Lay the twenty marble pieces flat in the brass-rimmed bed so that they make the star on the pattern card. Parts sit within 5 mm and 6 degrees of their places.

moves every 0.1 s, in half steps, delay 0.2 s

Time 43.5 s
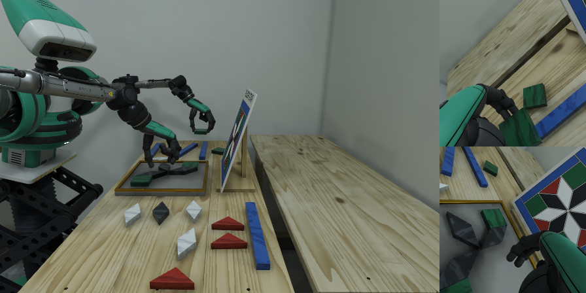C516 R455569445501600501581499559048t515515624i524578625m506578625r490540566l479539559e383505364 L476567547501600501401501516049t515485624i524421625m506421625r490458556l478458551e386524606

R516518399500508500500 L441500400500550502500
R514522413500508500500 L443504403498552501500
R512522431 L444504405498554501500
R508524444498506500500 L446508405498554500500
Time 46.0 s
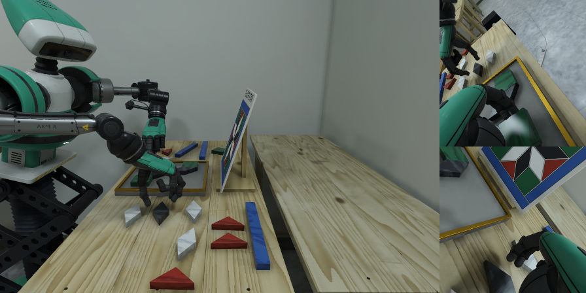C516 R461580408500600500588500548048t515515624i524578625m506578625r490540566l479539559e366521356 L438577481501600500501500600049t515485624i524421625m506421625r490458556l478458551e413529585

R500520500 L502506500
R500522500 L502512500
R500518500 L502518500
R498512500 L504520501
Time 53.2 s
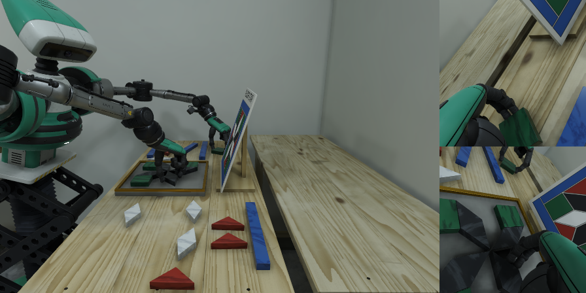C516 R460582454499600500572500570043t516518625i524577626m507576625r490541561l478540555e396504372 L498587538500600500415500553049t515485624i524421625m506421625r490460559l479460554e405530594

R510472486500506500500r499500502 L494472484500508502500
R524470469500514500500 L489466464500514500500t500485498i499507499r499499499l500499499e508484494
R539472452500520502500t500503500i500497500m500497500r500501502 L485464447500522500500
R554476433500524502500t500506500i500495500m500495500r500501501 L478464424500528500500
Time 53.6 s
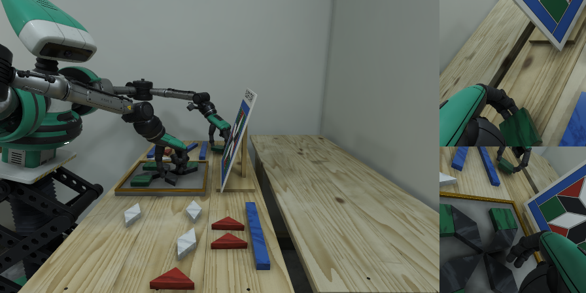C516 R461578452500600500573500568044t515517625i524577626m507577625r490539565l478539559e395503371 L497583537499600500416499555049t515485624i524421625m506421625r491459558l479459552e405529594

R566480422500524500500i500495500 L474468411500530500500r500499499
R571486417500524500500t500501500i500499500m499500500 L471470397500532500500
R575490416498526500500t500506499i500497500m500497500r500500499l501500499 L468474393500532500500e533490461
R578494413498526500500t500501500i500498500m500498500r500501500l501500500 L466478392500532500500e534488457
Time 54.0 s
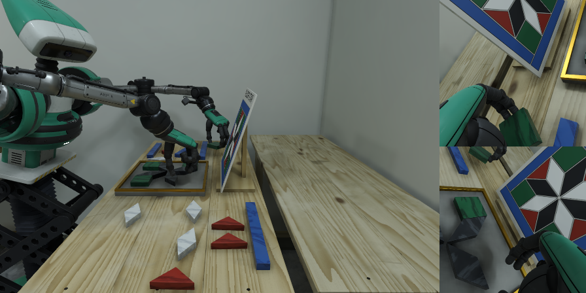C516 R471573440499600501583501556035t515522625i524572626m507572625r490540566l478539560e392503370 L493576523500600501427499569049t515485624i524421625m506421625r490458557l478458551e409526590

R579494409499526498500t500504499i500497499r500500499 L466480392500532500500e535492451
R578500406499528498500t500499500i500499500r500500501 L466486390500532500500e537498445
R578502406499528498500 L469486389498532500500e536498439
R578506406498528500500i500501500 L468490391498532500500e535500435
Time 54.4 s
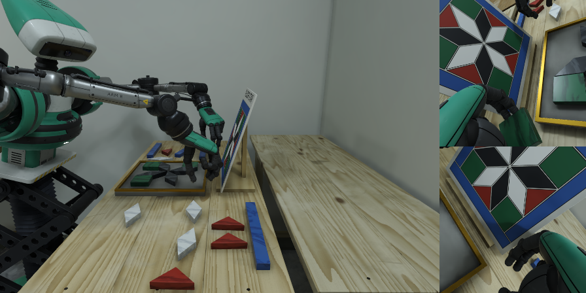C516 R487571422499600501592501540030t515525624i524569625m506570625r490540566l479539559e394504371 L487571501500600501445499584049t515485624i524421625m506421625r490458556l478458551e416525582

R577506408499528498500 L466494390500532502500e533502430
R572512413499528498500 L466498390500532500500e530506425
R564514421499526498500 L468500393498532500500e527508420
R551516437499522498500 L470508401498532500500e520510421
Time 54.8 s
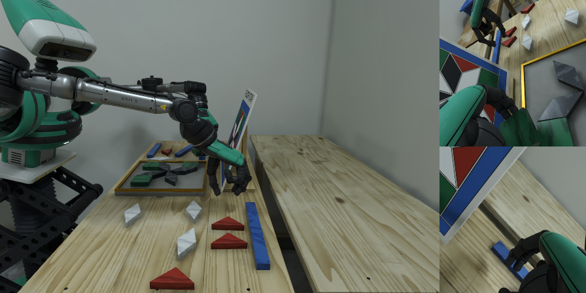C516 R504572403499600501598501521031t515524624i524570625m506570625r490540566l479539560e401507375 L480570477499600501466499594049t515485624i524421625m506421625r490458556l478458551e424525568

R540518450499520498500 L471512412498530500500
R527518466499516498500 L477516430498526500500
R518516480498512500500 L482520448500522500500
R509512490 L488522466500516500500
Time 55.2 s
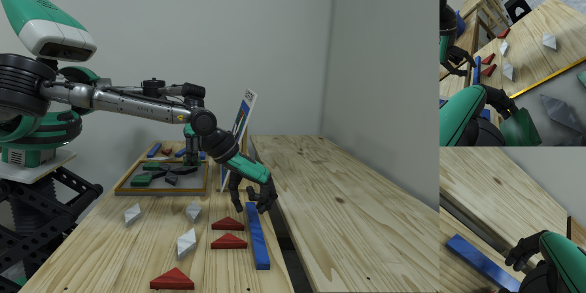C516 R515576389500600501600500505031t515524624i524570625m506570625r490540566l479539560e408511380 L474571457500600500488499599049t515485624i524421625m506421625r490458556l478458551e428527551

R505508497 L493520480498510500500
R500506498 L496516491498506500500
R500502500 L499510496
R500500500500502500500 L499504498500500498500
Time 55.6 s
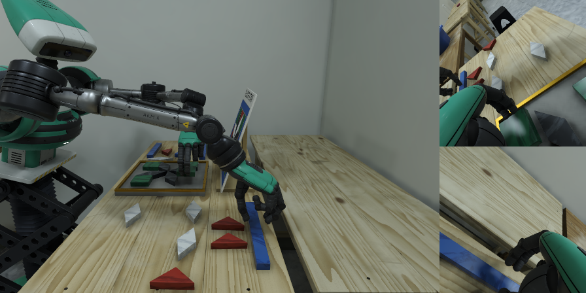C516 R517579386500600500600500499031t515524624i524570625m506570625r490540566l479539560e410513383 L471576448499600500501500600049t515485624i524421625m506421625r490458556l478458551e429530543

hold
L500498502
Lt502485498r500499499
hold
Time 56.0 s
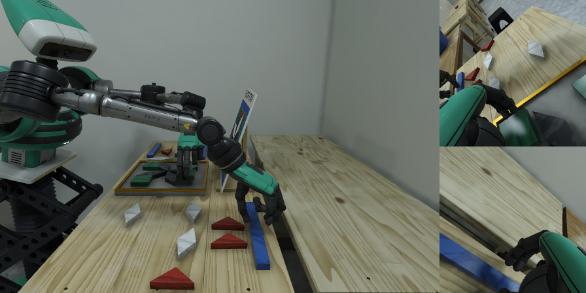C516 R518579386500600500600500499031t515524624i524570625m506570625r490540566l479539560e411513383 L471577447500600500502500600049t515485624i524421625m506421625r490458556l478458551e429531542

hold
R496502499 L498502501499500496500
R496504499500500498500 L494504500496500491500
R496508499 L494504500
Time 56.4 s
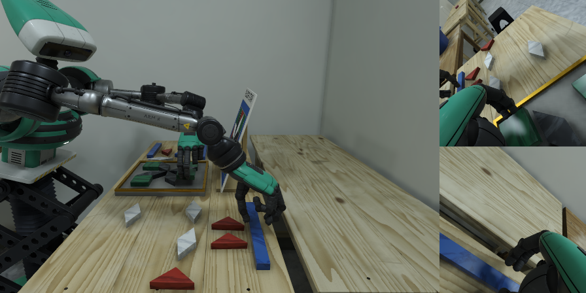C516 R518579386500600500600500499031t515524624i524570625m506570625r490540566l479539560e411513383 L471577448500600500502500600049t515485624i524421625m506421625r490457556l478458551e429531542

R498512500 L498502501
R498520500 L500506502
R500524500 L500512500
R500520500 L496518499
